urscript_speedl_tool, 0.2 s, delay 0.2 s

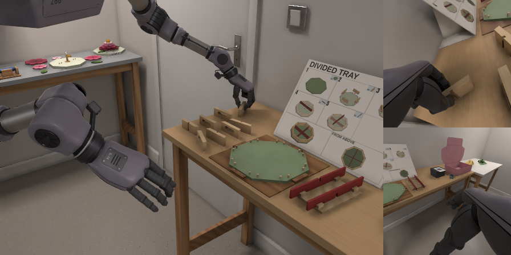R -104 430 631, 21 86 46, 91 0 -41, 96, tips 15 -12 123, 26 105 124, 5 106 125, -16 106 122, -40 102 103. L 210 585 1412, 0 100 0, -94 0 34, 8, tips 15 -36 124, 21 -59 125, 5 -59 125, -11 -40 60, -27 -37 55. Base. Camera 610, -1 43 90, 100 1 0

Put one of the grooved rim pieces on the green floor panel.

speedl(in_tool([0.000, 0.000, 0.000, 0.00, 0.00, 0.00]), a=5) # right
rq_move(0) # right
set_thumb([0.000, 0.000, 0.000]) # right
set_index([0.000, 0.000, 0.000]) # right
set_middle([0.000, 0.000, 0.000]) # right
set_ring([0.000, 0.000, 0.000]) # right
set_little([0.000, 0.000, 0.000]) # right
speedl(in_tool([0.082, -0.050, -0.133, 0.01, -0.02, 0.13]), a=5) # left
rq_move(255) # left
set_thumb([0.000, 0.000, 0.000]) # left
set_index([0.000, 0.000, 0.000]) # left
set_middle([0.000, 0.000, 0.000]) # left
set_ring([0.000, -0.003, -0.005]) # left
set_little([0.000, 0.000, 0.000]) # left
set_base([0.000, 0.000, 0.00])
